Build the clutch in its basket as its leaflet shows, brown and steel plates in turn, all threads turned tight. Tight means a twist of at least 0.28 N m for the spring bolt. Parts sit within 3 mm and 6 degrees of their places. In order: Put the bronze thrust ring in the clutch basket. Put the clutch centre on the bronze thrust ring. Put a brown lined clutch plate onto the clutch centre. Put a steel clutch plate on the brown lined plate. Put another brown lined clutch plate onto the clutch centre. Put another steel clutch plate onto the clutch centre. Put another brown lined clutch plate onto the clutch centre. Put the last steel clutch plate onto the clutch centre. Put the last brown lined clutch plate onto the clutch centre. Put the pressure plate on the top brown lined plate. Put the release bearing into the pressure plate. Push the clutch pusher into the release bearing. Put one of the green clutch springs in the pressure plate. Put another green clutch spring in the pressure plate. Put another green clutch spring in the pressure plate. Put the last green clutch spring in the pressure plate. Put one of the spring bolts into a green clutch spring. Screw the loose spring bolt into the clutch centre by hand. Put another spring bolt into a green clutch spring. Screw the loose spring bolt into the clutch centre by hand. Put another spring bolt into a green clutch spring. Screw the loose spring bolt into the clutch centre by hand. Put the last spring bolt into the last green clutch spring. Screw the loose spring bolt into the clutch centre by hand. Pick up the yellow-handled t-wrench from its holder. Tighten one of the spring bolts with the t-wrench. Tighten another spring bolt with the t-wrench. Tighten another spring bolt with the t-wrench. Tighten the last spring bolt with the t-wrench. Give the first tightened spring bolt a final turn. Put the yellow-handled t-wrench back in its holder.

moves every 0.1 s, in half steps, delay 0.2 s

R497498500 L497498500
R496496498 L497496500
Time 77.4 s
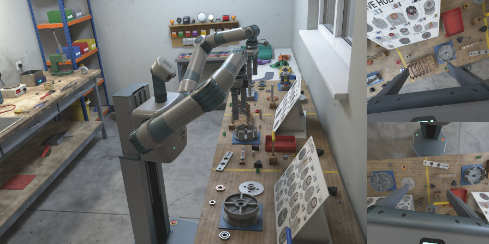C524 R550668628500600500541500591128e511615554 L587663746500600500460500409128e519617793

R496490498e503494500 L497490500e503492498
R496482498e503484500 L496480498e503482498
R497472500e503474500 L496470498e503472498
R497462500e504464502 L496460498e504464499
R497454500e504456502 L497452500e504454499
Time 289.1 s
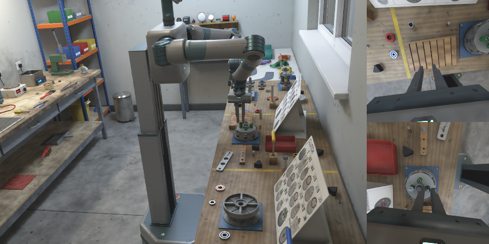C524 R563719715500600500405500532019e570597650 L565715776500600500480500402029e572622856

hold
R497498500500526500500
R497498500499572498500
R497500500499614498500
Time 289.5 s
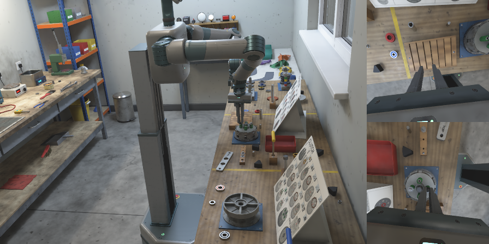C524 R563719715500600500406500533009e570597650 L565715776500600500480500402029e572621856

R497500500500636500500e490546465
R497500500500644500500
R497500500502644499500
R497500500502644499500
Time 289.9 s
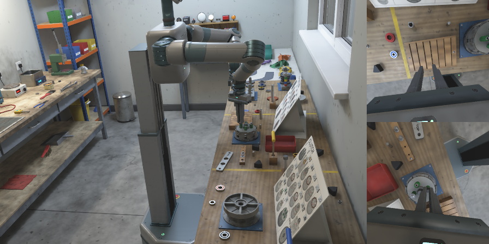C524 R563719715501600499437501578009e569603646 L565715776500600500480500402029e572622856

R499500498502644499500e484550467
R499500498501646502500
R499500498500646500500
R499500498500646500500
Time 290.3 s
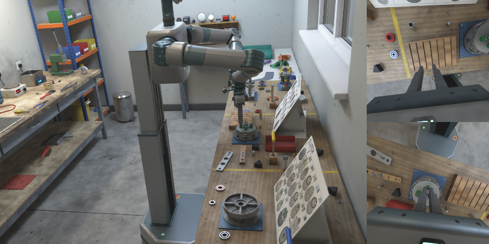C524 R563719715500600499518501598009e566611641 L565715776500600500480500402029e572622857

R499500498500644497500e481550477
R499500498502644499500
R497500500502644499500
R496500498500646500500e478552484
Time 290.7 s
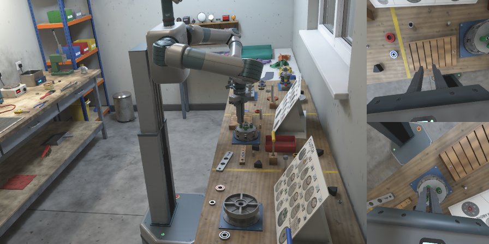C524 R563719715499600499587501549009e563620636 L565715776500600500480500402029e572621857

R496500498500646500500
R496500498500644500500
R496500498500644500500
R496500498500644500500
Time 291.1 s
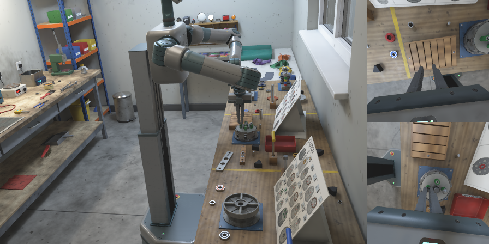C524 R563719715500600500593500464009e559629633 L565715776500600500480500402029e572622857

R497500500500644500500e474554494
R497500500500644500500
R497500500500646500500
R497500500500646500500
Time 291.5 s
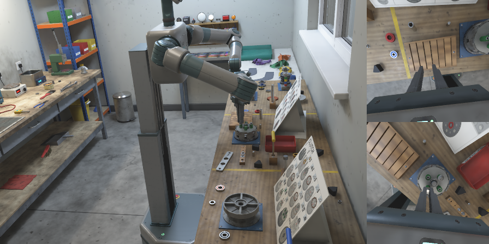C524 R563719715500600500533500406009e554640631 L565715776500600500480500402029e572622857

R497500500500646500500e468558503
R497500500500618500500
R497500500500572500500
hold
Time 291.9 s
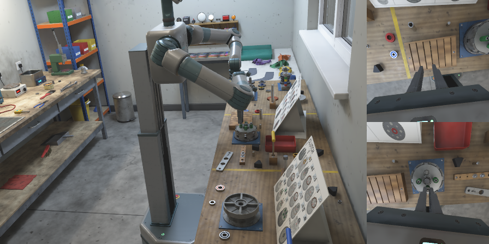C524 R563719715500600500448500414009e549650631 L565715776500600500480500402029e572622857

hold
hold
hold
R497500500500500500510
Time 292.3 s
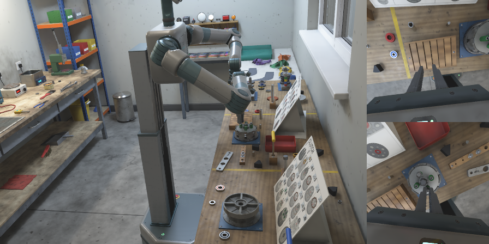C524 R563719715500600500424500435009e547653631 L565715776500600500480500402029e572622857

hold
hold
hold
R497498500500474500500
R497498500500428500500
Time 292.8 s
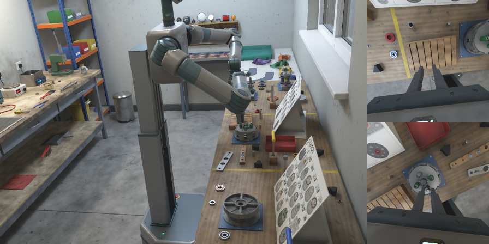C524 R563719715500600500424500435019e547653632 L565715776500600500480500402029e572622857

R499498498502384499500
R498498497500362500500e533440494
R498498497500356500500
R496496498500356500500
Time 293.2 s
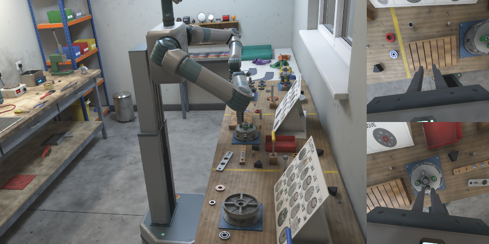C524 R563719715500600500450500413019e549650631 L565715776500600500480500402029e572622857

R497496500501356502500
R499498498501356502500e530438508
R499498498501356502500
R499498498500354500500
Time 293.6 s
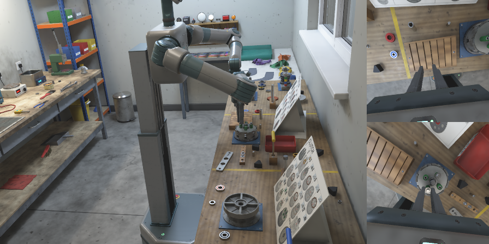C524 R563719715500600500534500406019e555639631 L565715776500600500480500402029e572622857

R496498498500354500500
R496498498500354500500e523446515
R496498498501356502500
R497498500501356502500
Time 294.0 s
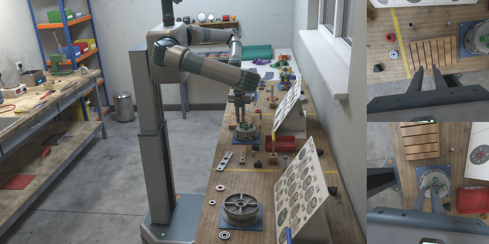C524 R563719715500600500594500466019e560629634 L565715776500600500480500402029e572622857

R499498498501356502500e521446522
R499498498500356500500
R497498500500356500500
R497498500500356500500e517450527
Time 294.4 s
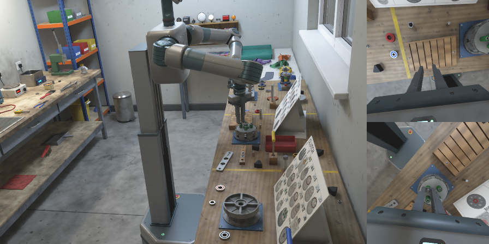C524 R563719715500600500587501550019e563620637 L565715776500600500480500402029e572622857

R496498498500356500500
R496498498500354500500
R496498498501354502500e514448529
R497498500501354502500
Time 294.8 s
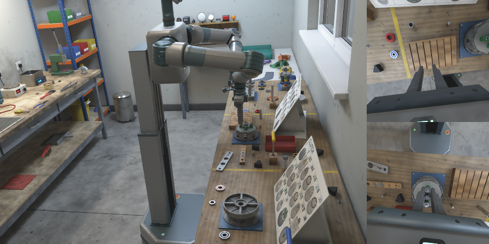C524 R563719715500600499518501598019e566611641 L565715776500600500480500402029e572621857

R499498498500356500500
R499498498500356500500
R496498498500382500500
R498498497500428500500
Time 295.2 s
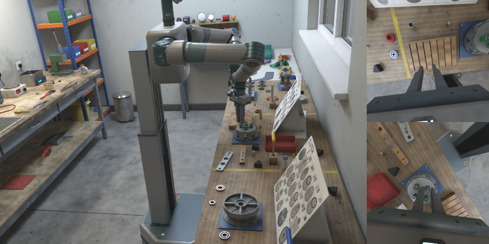C524 R563719715500600500435500576019e569602646 L565715776500600500480500402029e572621856

hold
R499498498
hold
hold
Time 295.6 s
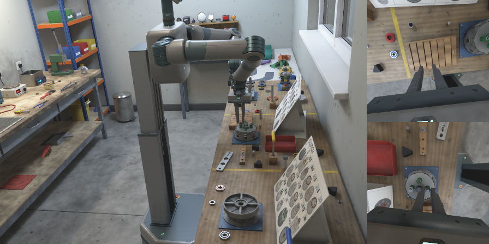C524 R563719715500600500406500533019e570598650 L565715776500600500480500402029e572621856

R497498500500500500481
hold
hold
hold
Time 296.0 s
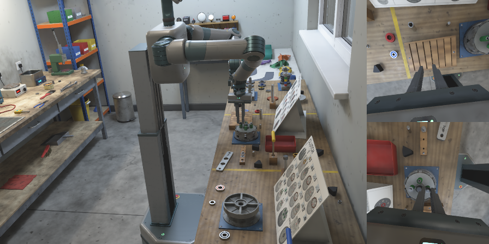C524 R563719715500600500406500533009e570598650 L565715776500600500480500402029e572621856

R496498498500526500500e499506498
R497498500500572500500
R497498500500616500500
R497498500500638500500
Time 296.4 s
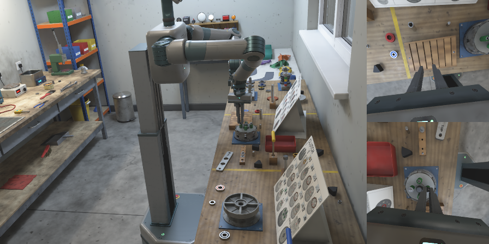C524 R563719715500600500408500540009e570598650 L565715776500600500480500402029e572622856

R496498501500644500500e488550467
R496498501502644499500
R496498501500644500500
R496498501500644500500e486548473
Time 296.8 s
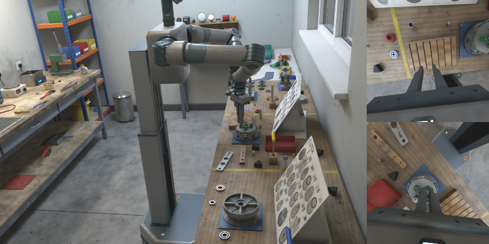C524 R563719715500600499476501597009e568607644 L565715776500600500480500402029e572622857

R497498502500644500500
R497498502502644499500
R498500501502646499500
R498500501502646499500e480550472
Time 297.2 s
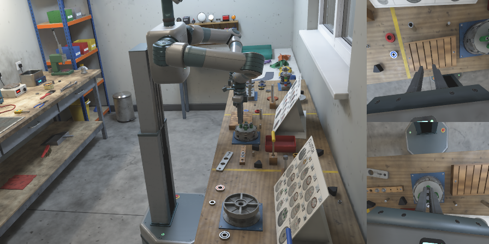C524 R563719715500600499549501587009e566613640 L565715776500600500480500402029e572622857

R498500501502646499500
R498500501502644499500
R498500501502644499500
R498500501502644499500e475554479
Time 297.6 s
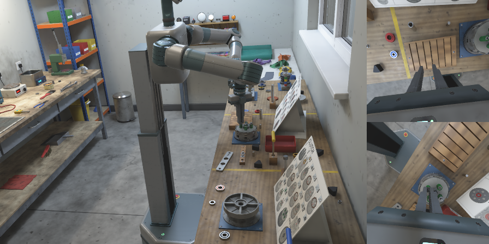C524 R563719715499600499598501518009e563622636 L565715776500600500480500402029e572622857

R500500500502644499500
R500500500502644499500
R500500500502646499500
R500500500500646500500e471556491
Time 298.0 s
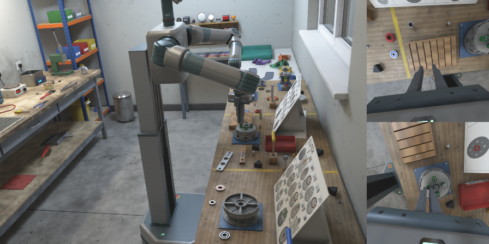C524 R563719715499600500577500436009e559632633 L565715776500600500480500402029e572622857

R500500500500646500500
R499500498500644500500
R499500498499644498500
R499500498499644498500e467558502
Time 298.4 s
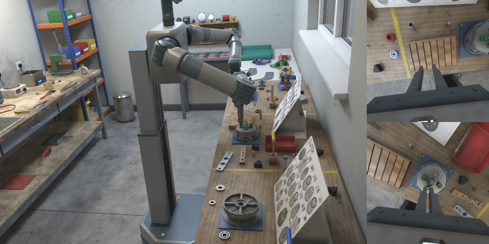C524 R563719715499600500490500401009e552644631 L565715776500600500480500402029e572621857

R499500498499620498500
R499500498500572497500
R499500498502530499500
hold
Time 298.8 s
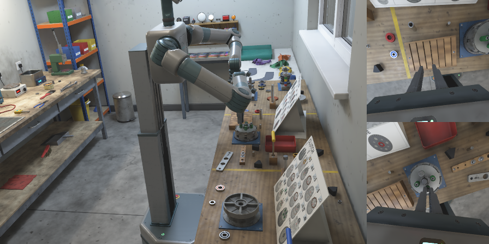C524 R563719715500600500429500430009e548652631 L565715776500600500480500402029e572621857

hold
hold
R499500498500498500510
hold
hold
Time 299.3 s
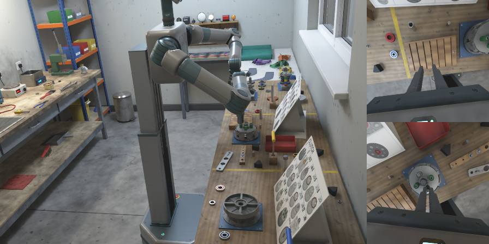C524 R563719715500600501424500435009e547653631 L565715776500600500480500402029e572621856

hold
R497496500500474500500
R497496500500430500500
R497496500500390500500e530450498
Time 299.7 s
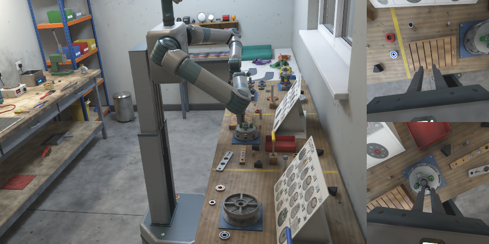C524 R563720715500600500424500435019e547653631 L566715776500600500480500402029e572621856

R497498500500368500500
R497498500502362499500
R497498500502362499500
R497498500502362499500e530440503
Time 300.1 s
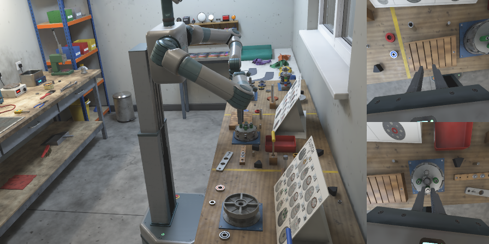C524 R563719715500600500468500405019e551647631 L565715776500600500480500402029e572622857

R497498500500362500500
R497498500500362500500
R497498500500362500500
R497498500501360502500
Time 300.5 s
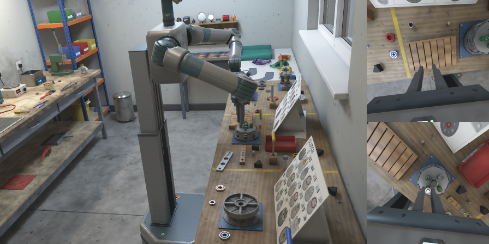C524 R563719715500600500558500418019e557634632 L565715776500600500480500402029e572621857

R497498500501360502500e524446517
R497498500500360500500
R496498498500362500500
R496498498500362500500
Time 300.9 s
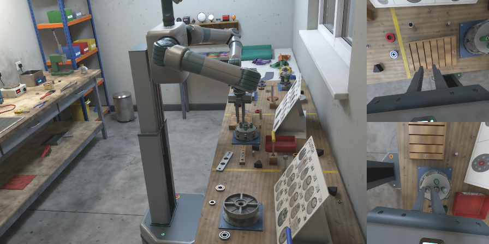C524 R563719715500600500598500478019e560628634 L565715776500600500480500402029e572622857

R496498498500362500500e520448520
R496498498500362500500
R496498498500360500500
R498498497500362500500
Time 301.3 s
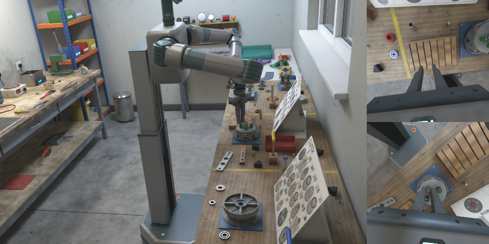C524 R563719715500600500575500566019e565617639 L565715776500600500480500402029e572622857

R498498497500360500500
R498498497500386500500e512458523
R496498498498430501500
hold
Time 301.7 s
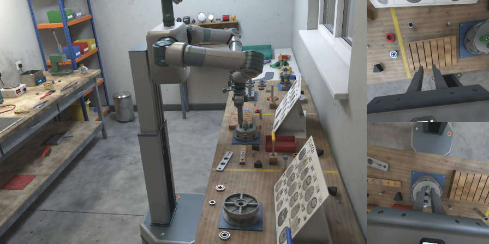C524 R563719715500600500512500599019e567611641 L565715776500600500480500402029e572622857

hold
hold
hold
R498498497502500499481
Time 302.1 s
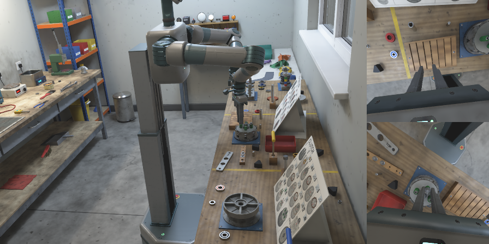C524 R563719715500600499481501598019e568607644 L565715776500600500480500402029e572622857

hold
hold
R497498500
R497498500500526500500
R498498501500570500500
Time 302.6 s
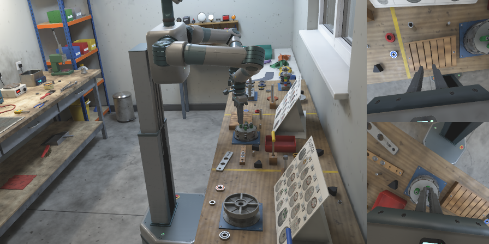C524 R563719715500600500481500598009e568607643 L565715776500600500480500402029e572622857

R498498501500612500500
R498498501500632500500e486546478
R500498500502638499500
R500498500502638499500
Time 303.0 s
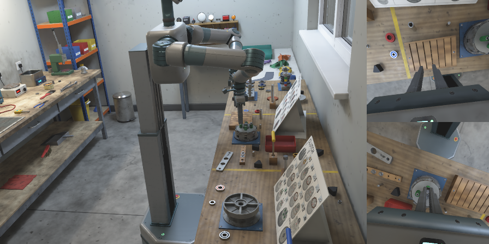C524 R563719715500600499514501599009e567611642 L565715776500600500480500402029e572622857

R500498500502638499500e481548474
R500500500502638499500
R502500499502640499500
R500500497502640499500e478550479
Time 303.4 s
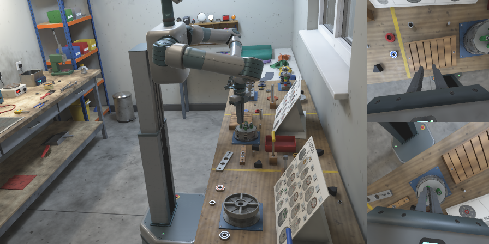C524 R563719715500600499582501557009e564619637 L565715776500600500480500402029e572622857

R500500497502640499500
R500500497500638500500
R500500497500638500500
R499500496500638500500e475552489
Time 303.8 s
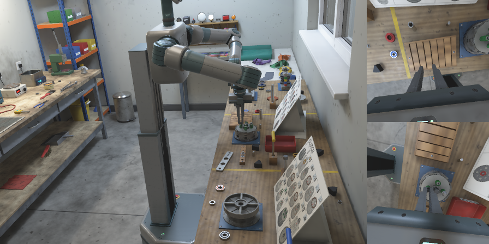C524 R563719715499600500597501476009e560628634 L565715776500600500480500402029e572622857

R499500496499640498500
R499500496499640498500
R498500497499640498500
R498500497499638498500e470554497
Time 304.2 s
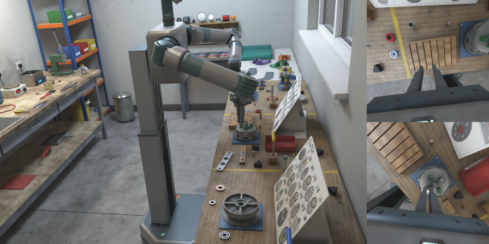C524 R563719715499600500538501408009e555640631 L565715776500600500480500402029e572622857

R498500497499638498500
R496500498500638500500
R496500498500614500500
R496500498500570500500
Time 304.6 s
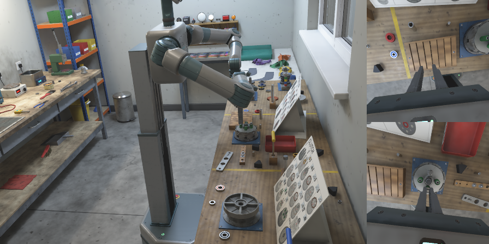C524 R563719715500600500467500406009e551647631 L565715776500600500480500402029e572621857

hold
hold
R498498497500502500500
hold
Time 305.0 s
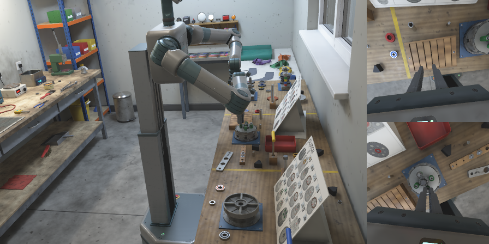C524 R563719715500600500425500434009e546654631 L565715776500600500480500402029e572621857

hold
R498498497499500498510
hold
hold
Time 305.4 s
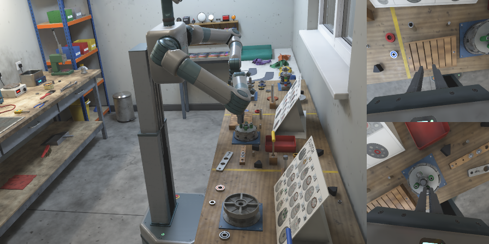C524 R563719714500600501424500435009e546654631 L565715776500600500480500402029e572621856

hold
hold
hold
R497492500e507490500
R497476500
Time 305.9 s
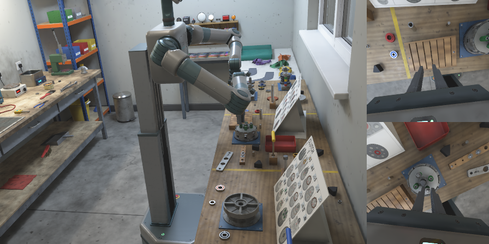C524 R563719714501600500424500435019e546654631 L565715776500600500480500402029e572621856

R498450497500486500500
R497418492500466500500
R493418470500438500500
R488448432498412501500
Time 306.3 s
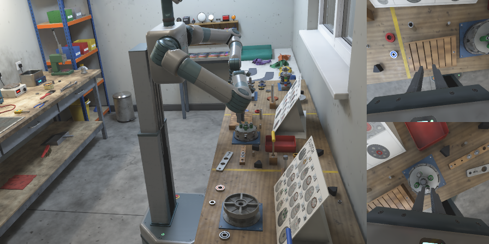C524 R563716714501600500425501434019e548651631 L565715776500600500480500402029e572622857

R483494398498400501500
R481528378498400501500
R481546375501404502504e436464391
R483554377501408502500e432466399
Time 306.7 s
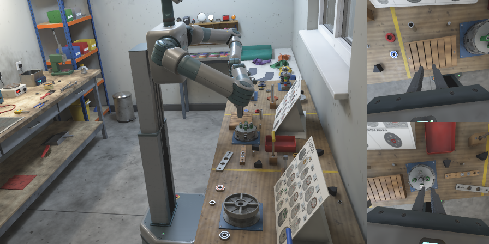C524 R562706705501600499462500407019e549640622 L565715777500600500480500402029e572622857

R484556378500410500500e429464405
R484556378500410500500
R483558381498412501500
R485564390498414501500
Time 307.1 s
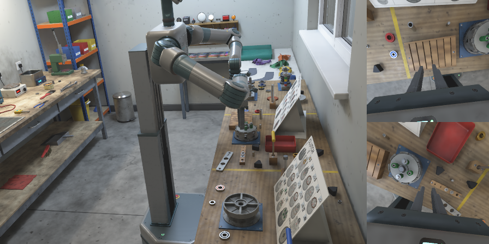C524 R559715684500600500518500402023e537634603 L565715776500600500480500402029e572622857

R486562412500426500500
R489554444500444500500
R495536472499466498500
R497518492
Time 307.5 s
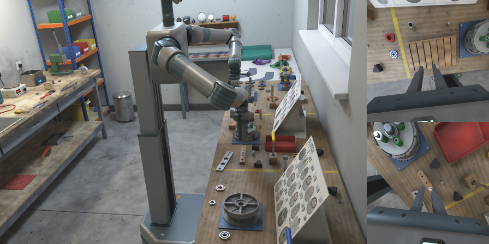C524 R557726664500600500564500423023e525631591 L565715776500600500480500402029e572622857

hold
R498500501500500500500
hold
hold
